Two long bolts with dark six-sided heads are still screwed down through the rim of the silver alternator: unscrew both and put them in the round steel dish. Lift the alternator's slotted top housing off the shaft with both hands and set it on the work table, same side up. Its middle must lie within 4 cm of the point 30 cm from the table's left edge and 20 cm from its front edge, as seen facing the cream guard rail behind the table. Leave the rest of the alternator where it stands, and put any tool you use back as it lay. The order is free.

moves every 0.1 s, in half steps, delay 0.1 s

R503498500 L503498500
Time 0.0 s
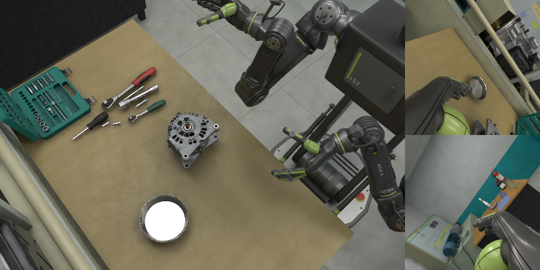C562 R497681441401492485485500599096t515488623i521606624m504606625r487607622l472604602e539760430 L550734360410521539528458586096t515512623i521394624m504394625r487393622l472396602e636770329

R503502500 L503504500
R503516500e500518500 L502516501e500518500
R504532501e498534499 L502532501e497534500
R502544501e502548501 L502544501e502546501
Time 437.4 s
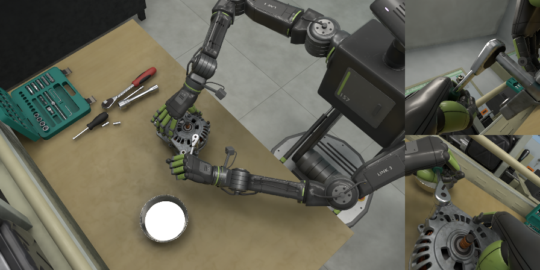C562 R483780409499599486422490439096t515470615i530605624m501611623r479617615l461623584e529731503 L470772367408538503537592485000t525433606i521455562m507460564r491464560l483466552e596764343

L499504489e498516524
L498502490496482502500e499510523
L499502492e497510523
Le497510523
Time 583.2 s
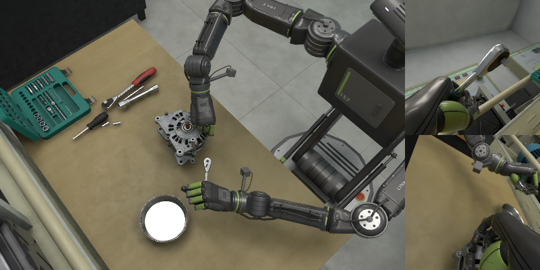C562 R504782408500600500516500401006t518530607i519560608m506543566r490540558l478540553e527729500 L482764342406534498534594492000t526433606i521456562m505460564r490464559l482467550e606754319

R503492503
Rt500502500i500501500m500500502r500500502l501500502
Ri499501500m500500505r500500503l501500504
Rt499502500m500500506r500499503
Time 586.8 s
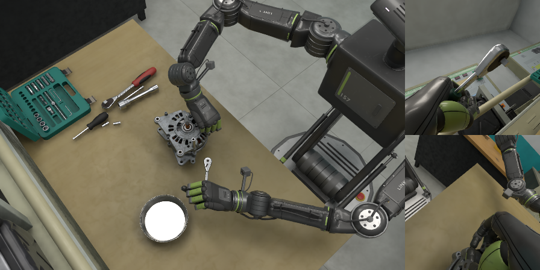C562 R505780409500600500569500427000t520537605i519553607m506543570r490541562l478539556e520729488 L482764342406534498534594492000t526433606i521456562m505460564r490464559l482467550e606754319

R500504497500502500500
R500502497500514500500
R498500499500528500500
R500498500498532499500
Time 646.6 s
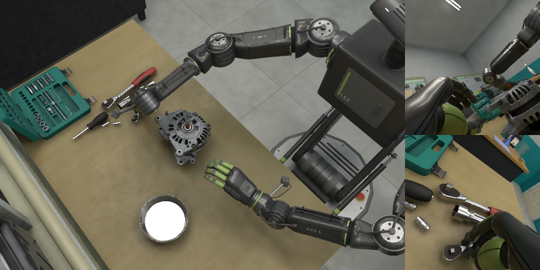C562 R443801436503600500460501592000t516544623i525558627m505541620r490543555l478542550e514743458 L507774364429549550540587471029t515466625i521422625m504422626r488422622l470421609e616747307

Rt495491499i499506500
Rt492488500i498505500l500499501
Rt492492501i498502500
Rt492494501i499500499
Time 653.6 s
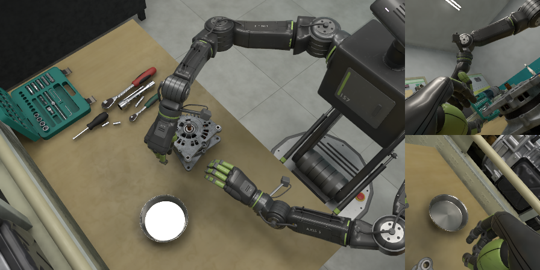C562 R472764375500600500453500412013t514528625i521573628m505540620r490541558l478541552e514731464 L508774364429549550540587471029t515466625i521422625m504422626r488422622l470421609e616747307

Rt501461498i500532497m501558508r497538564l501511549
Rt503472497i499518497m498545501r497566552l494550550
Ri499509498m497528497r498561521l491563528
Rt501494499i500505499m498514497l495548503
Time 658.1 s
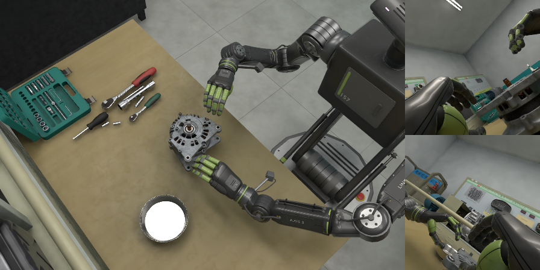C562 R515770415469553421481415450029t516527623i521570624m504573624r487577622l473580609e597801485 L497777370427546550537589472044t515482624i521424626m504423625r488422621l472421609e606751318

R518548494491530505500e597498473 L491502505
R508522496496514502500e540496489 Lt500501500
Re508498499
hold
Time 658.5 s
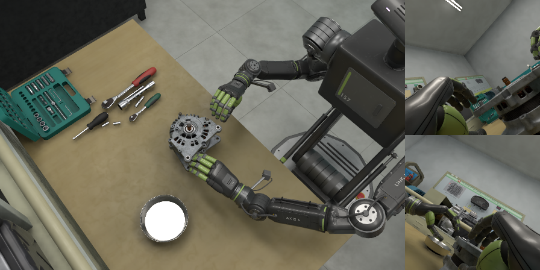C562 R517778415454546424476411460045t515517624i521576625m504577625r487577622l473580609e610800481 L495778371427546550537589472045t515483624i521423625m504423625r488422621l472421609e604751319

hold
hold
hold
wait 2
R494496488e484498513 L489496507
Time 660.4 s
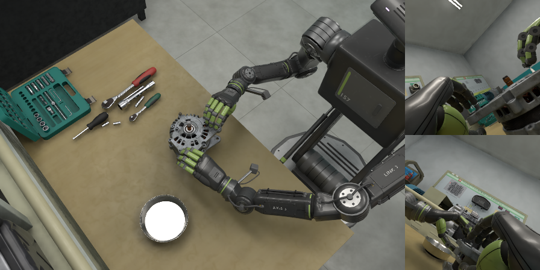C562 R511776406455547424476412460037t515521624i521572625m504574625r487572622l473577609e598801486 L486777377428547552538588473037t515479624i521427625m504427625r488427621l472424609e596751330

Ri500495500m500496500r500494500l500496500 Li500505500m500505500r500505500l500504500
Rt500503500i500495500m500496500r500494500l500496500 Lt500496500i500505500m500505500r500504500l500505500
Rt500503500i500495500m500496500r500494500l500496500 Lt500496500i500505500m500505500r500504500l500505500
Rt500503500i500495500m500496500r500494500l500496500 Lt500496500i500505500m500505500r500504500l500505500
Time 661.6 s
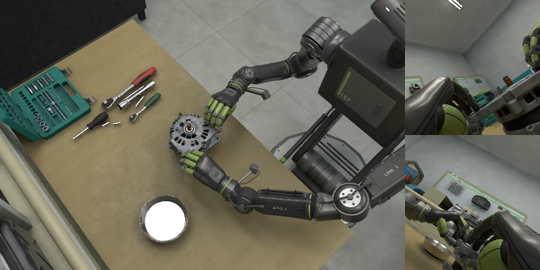C562 R511776406455547424476412460020t515528624i521565625m504560625r487558622l472559610e598801486 L486777377428546552538589473014t515469624i521441625m504440625r488445621l472443610e596751330

Rt503529489i499486496m501494497r501498499 Li498520491m501511495
Rt504536483i499481493m501490495r500495498
Rm500489495r500494498
Ri499481493m500487495l500499500 L501496498
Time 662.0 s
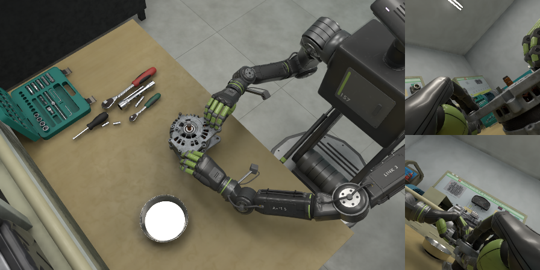C562 R511776406454546424476411460014t516533624i521564625m504561625r487559622l472560610e598801485 L486777377428546552537589473013t514468623i516441625m504440625r488446621l472444609e596752330

Rr501494498
Ri500481493
hold
hold
hold
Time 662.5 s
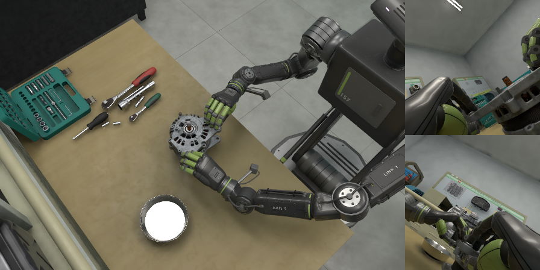C562 R511776406454546424477411460014t516533624i521563625m503561625r487558622l472559610e598801485 L486777377428546552537589473013t514468623i516441625m504440625r488446621l472444609e596752330

R502498501 L501494498i504521491
R503496500 L501492498
R503494500e498490506 L503490500e500490500
R503494500e498486506 L503492503t502467485i495518493e500488500
R503492500e498488506 L505490504e500488500
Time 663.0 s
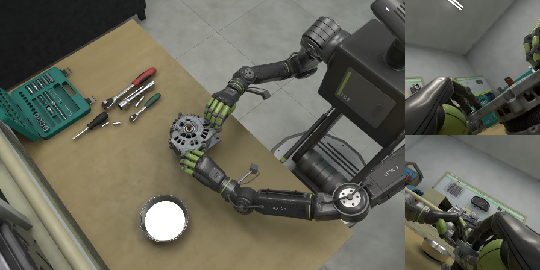C562 R511775406454546424477411460014t516533624i521563625m503560625r487557621l472559610e598799486 L486776377428545552537589474012t517468624i527442625m504441624r488446621l472444609e596751330

R503492500e496490505 L505490504e498488499
R503490500e496488505 L503486500e498486499
R503490500e496488505 L503486500t504467485i498519492e498486499
R504486501t501531486i499483494m501490495r500498499e496488505 L503486500e498486499
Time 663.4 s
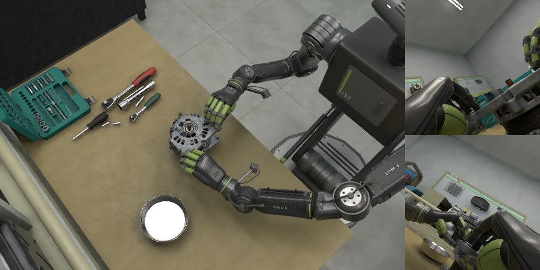C562 R511774406454546424476411460014t517532624i521563625m503560625r488556621l472559610e598798486 L486774377428546552537589473012t515468623i522442625m504441625r488446621l472444609e596749330

R504484501t502535484i499482493m501489495e496490505 L504486501e498488499
R504484501t502536483m501490495r500499500e496490505 L504484501e500490500
R506490499e496490505 L504486501e500490500
R506488499t501536483e496492505 L506486502
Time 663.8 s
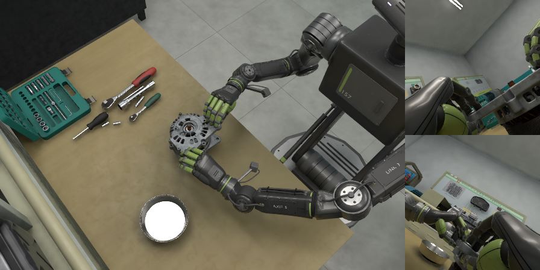C562 R511772406454546424476411460014t517532624i521563625m503559625r488555621l472559610e599796486 L485773377428546552538589473011t516468624i525443625m504442624r488446621l472444609e596747330

Rr500501500e493494505 L506486502
L507486501
hold
Rr500498499 Lt504466484
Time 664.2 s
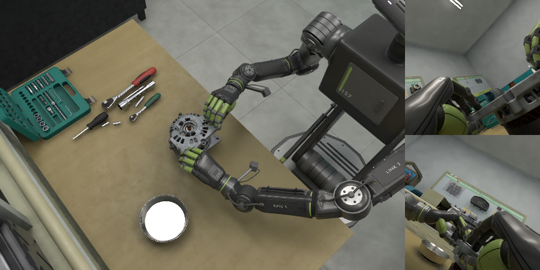C562 R511772406454547424476411460014t517531624i521562625m503559624r488555621l472559610e599795486 L485773377428547552538588473011t516468624i525443625m504442624r488446621l472444609e597747330

R506490499
hold
Li494519491m500509496
R505496497 L506494499
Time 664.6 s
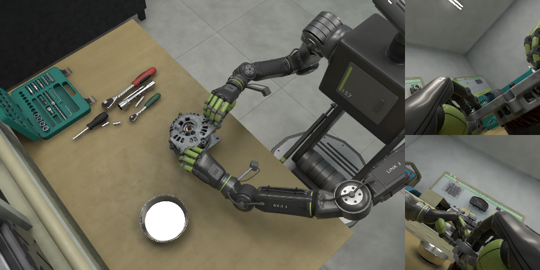C562 R511771406454546424476411461014t517532624i521563625m503559624r487554620l472559610e599795486 L485772377428546552538589473011t516467623i525443625m504441625r488446621l472444609e597746330

R505494497506498502500 L504492498502500504500
R507492498509498508500 L504490493506500508500
R507490498511498509500t500535483m501491496 L504488493508498509500e502520510
R505488497509498508500 L504486493509498508500e502522510
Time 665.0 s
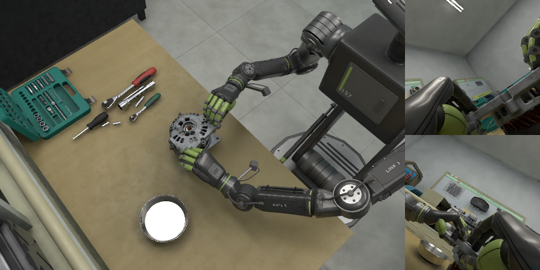C562 R510770406453547425479412458014t517532624i520563625m503558624r488553620l472559610e597795487 L485772378427543554535590475011t513467623i516442625m503441625r488446621l472444609e596749332

R507488498509498508500 L505486491509498508500
R507488498511498509500 L505486491508498509500
R506488499511498509500 L504484493508498509500
R507488498509498508500t497536483i500481493m501494497 L504484493508500509500
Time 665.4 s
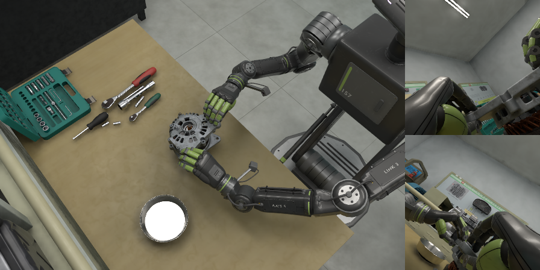C562 R510769406450548428484413454014t519531624i520563625m504557624r488553620l472559610e596794488 L485771378425537555530593480011t513467623i517443625m503441625r488446621l472444609e597752334

R507490498
hold
L506488492503498503500
Rt495537482m500495498
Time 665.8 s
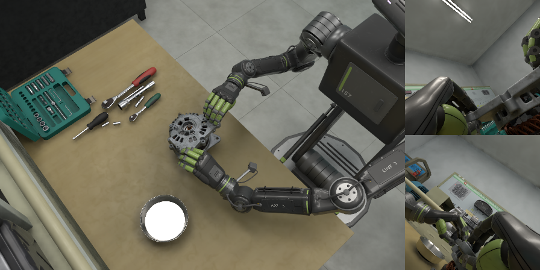C562 R510769406449548429486414452014t519531624i520563625m504557624r488553620l472559610e595794488 L485770378424534556528594481011t514467623i517443625m503441625r488446621l472444609e596753335

hold
R506492499 L505486494
R504492501 L504486495
R505492504t494537482 L503486497
R505492504 L503486500
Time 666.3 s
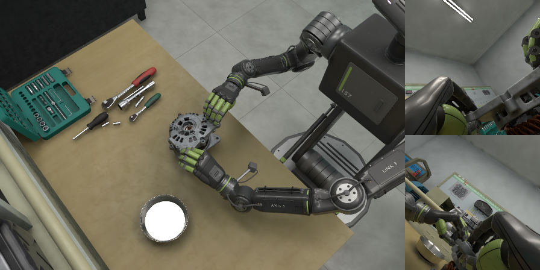C562 R510769406449548429486414452014t519531624i520563625m504556624r488553620l472559610e595794489 L485770378424533556528594482011t514467623i517443625m503441625r488446621l472444609e596753335

R505492504
L503488497
Rt493537482m500496498
hold
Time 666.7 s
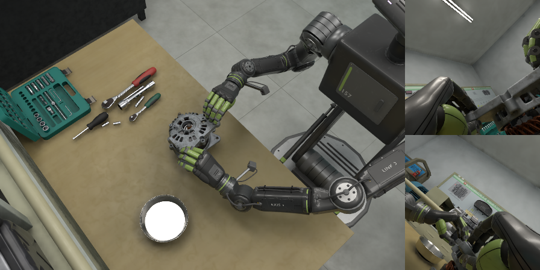C562 R510769407449548428486413452014t519531624i520563625m504557624r488553620l472559610e595794489 L485770379424533556528594482011t514467623i517443625m503441625r488446621l472444609e596753336

hold
Rt492537482m501496499 L504488495
L504490495
R506496499505498504500 L505492494503500503500
R506500499506498505500 L505496494505500504500t506468485m501510495
R506502499t491537482 L505496494503498505500
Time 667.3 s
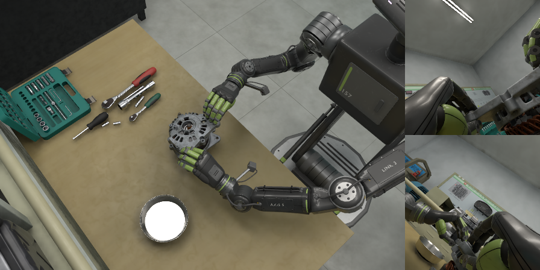C562 R510769407449548429487414452014t519531624i520564625m504557624r488553620l472559610e595794489 L485771379424532556527595483010t514467623i517443625m503441625r488446621l472444609e596753337

R506502499506498502500 L505498494503498505500
R506502499507498504500 L505498494505500504500
R507504498507498504500 L504500495505500504500
R507504498507498504500 L504500495
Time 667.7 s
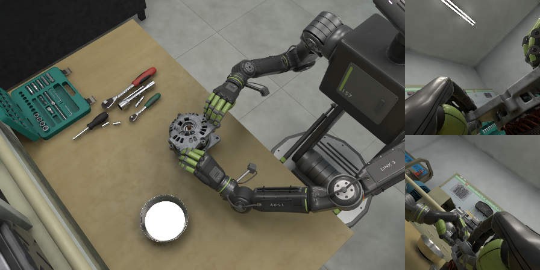C562 R510770407448548429489414450014t518531624i520564625m504557624r488553620l472559610e596794489 L485772378423529557525596484010t514467623i517443625m503442625r488446621l472444609e595755339

R506504499 L504500495503498503500
Rt491536482i501479492
Lt504468485i503519491m501509495
L503494497502500501500
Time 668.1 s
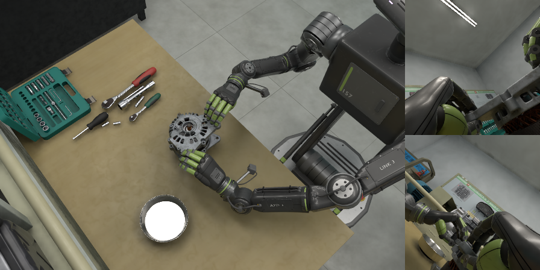C562 R511771406448548430490414449014t517532624i521564625m504558624r488553620l472559610e596794488 L485773378423528557524596485010t514467623i518443625m503442625r488446621l472444609e595756340

R504498501
Ri499480493 Li501517493m501508496
R503498500
hold
L502494501i499516493
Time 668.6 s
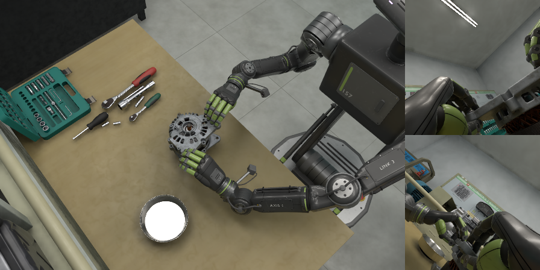C562 R511771406448548429490414449014t517532624i520564625m504558624r488553620l472559610e596794488 L485773377422528557524596486010t515467623i521444625m503442624r488446621l472444609e595756340

hold
hold
R503496500 L504492501
R503494500 L504490501
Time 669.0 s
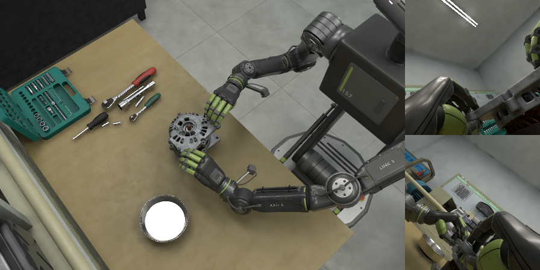C562 R511771406448548430490414449015t517532624i520564625m504558625r488553620l472559610e596794488 L485772378422528557524596486010t515467623i522444625m503442624r488446621l472444609e595756340

R503494500e496492505 L503490500e497492503
R503494500i500479492e497490503 L503490500e496492507
R503494500 L503490500e499494504
R504494501 L503490500e499496502
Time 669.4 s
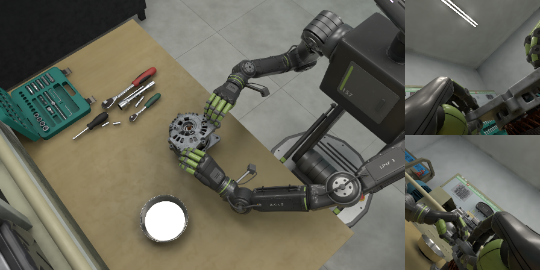C562 R510770407448548430489414450015t517532624i520564625m504558625r488553620l472559610e597793488 L485772378423528557524596486009t515467623i522444625m503442624r488446621l472444609e595755341

R504492501 L503488500e499494502
R503490500 L504488498e499492502
R504490498 L504488498e499492502
R506490499 L506486499e498492499
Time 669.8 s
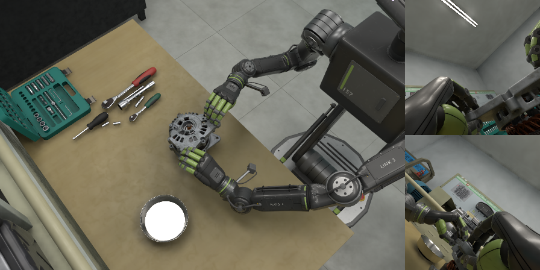C562 R510769407448548430489414449015t517531624i519564625m504558625r488553620l472559610e597792488 L485770378423528557524596486009t515467623i522444625m503442624r488446621l472444609e595753341

R503498500500500500500e500502500 L506498499e499502502
Le499506504
hold
hold
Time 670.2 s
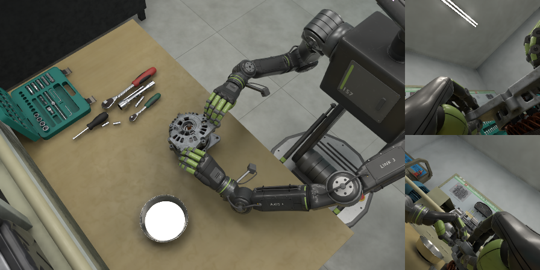C562 R510769407448547429489414451015t517531624i519564625m504558625r488553620l472559610e597793487 L485771378422528557524596486009t515467623i522443625m503442624r488446621l472444609e595754341

hold
R503498500506498502500 L503496500502500501500
R504496501506498505500 L504496501502500504500
R504496501508498506500 L504496501503500505500
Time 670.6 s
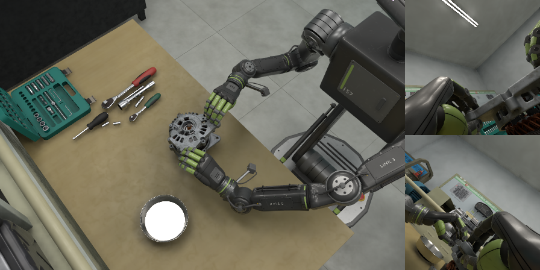C562 R510769407447547429490414450015t517531624i519564625m504558625r488553620l472559610e597792487 L485771378422527557523596487009t515467623i522443625m503442624r488446621l472444609e595754342

R504496501508500506500 L504494501505500507500
R504496501509500505500 L506496502505500507500t502469486m501509495
R505498504509498505500 L505496504505500504500
R505498504508498506500 L505496504505500504500
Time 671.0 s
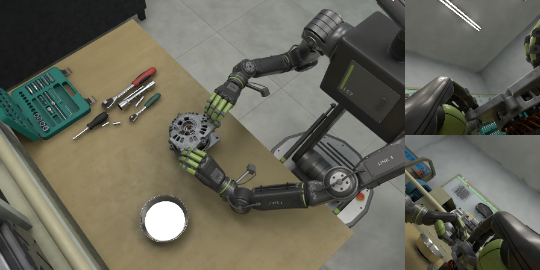C562 R511770407446548431492415448015t517531624i519564625m504558625r488553620l472559610e597792488 L485771378421522558520597490009t515466623i522443625m503442624r488446621l472444609e594755345

R504496501508498506500 L503494503503500505500
R504496501
Rm500496498
hold
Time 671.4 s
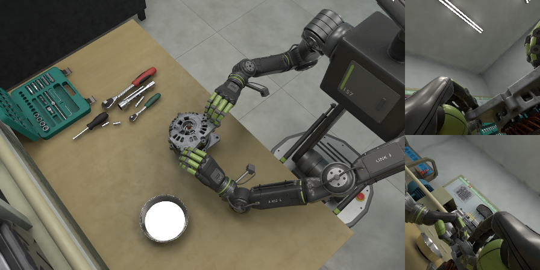C562 R511770407445547431494416447015t517531624i519565625m504558625r488553620l472559610e597792488 L485771378421520558518598491009t515466623i522443625m503442624r488446621l472444609e593756348

hold
R504498501 L504498501
R506502499 L506500499
R506502499 L506500499
R506502499 L506500499
R506504499 L504502498
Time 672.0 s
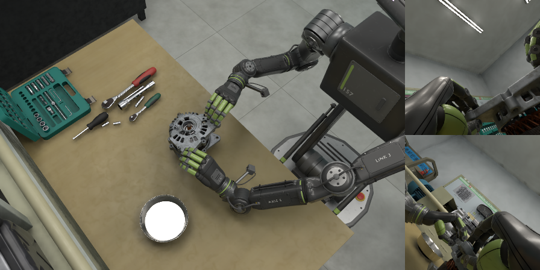C562 R511770407445547431494416447015t517532624i519565625m504558625r488553620l472559610e598792488 L486772378421520558518598491009t515466623i522443625m503442624r488446621l472444609e593756349

R507504498 L504502498
R507504498 L504500498
R505504497 L507500498
hold
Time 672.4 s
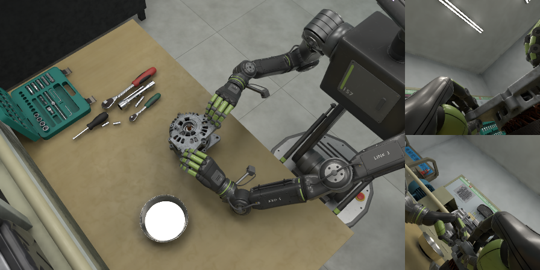C562 R511772407445547431495416446015t516532624i519565625m504558625r488553620l472559610e599792487 L486773378421520558518598491009t515467623i522443625m503442624r488446621l472444609e593757352

hold
hold
R502496501 L502492501
R502492501 L502490501
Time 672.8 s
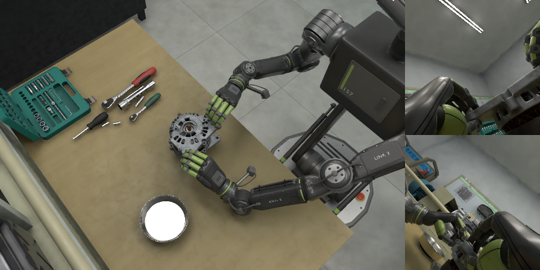C562 R511772406445547431495416446015t516532624i519565625m504558625r488553620l472559610e599792487 L486774378421520558518598492009t515467623i522443625m503442624r488446621l472444609e593757352

R502492501 L502488501
R503492500 L503488500
R504492501 L503488500
R504490501 L504490501
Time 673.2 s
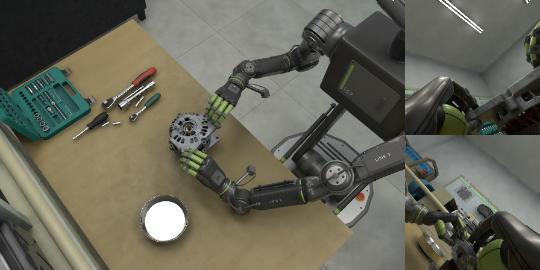C562 R511771407445547431494416447015t516532624i519565625m504558625r488553620l472559610e598792488 L486772378421520558518598491009t515467623i522443625m503442624r488446621l472444609e593756349

hold
hold
L503494500
hold
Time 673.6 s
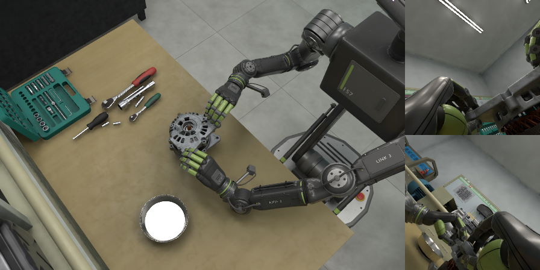C562 R511770407445547431494416446015t516532624i519565625m504558625r488553620l472559610e598792488 L486772378421520558518598491009t515467623i522443625m503442624r488446621l472444609e594756349

hold
R504496501501498498500 L504492501497500497500t504470486i498517492m501510495
R503498503498498493500 L503492503494500495500
R503498503496500492500 L504490501492500491500
